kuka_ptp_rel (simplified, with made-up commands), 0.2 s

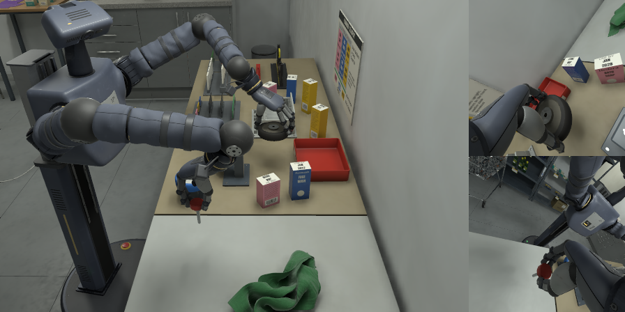R joints 127 33 -145 60 149 -115 -152, 508 -350 185, 0 0 -100, -96 29 0, 25, tips 16 25 124, 24 65 126, 6 66 125, -10 43 56, -22 42 51. L joints 117 31 -114 96 75 -55 58, 627 98 143, 10 4 -99, -97 24 -8, 96, tips 15 11 124, 21 -102 125, 4 -100 126, -13 -96 121, -27 -96 106. Torso joints 631. Base. Camera 776 -1053 801, -20 81 -55, 98 22 -3

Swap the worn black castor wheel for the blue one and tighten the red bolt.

R: PTP_REL {A1 -0.03, A2 0.04, A3 -0.01, A4 0.10, A5 -0.03, A6 0.11, A7 0.00}
R: GRIP(10.6)
L: PTP_REL {A1 -5.87, A2 0.21, A3 1.64, A4 -10.21, A5 5.81, A6 8.42, A7 -20.07}
L: GRIP(81.3)
SET_torso({t1 0.8})
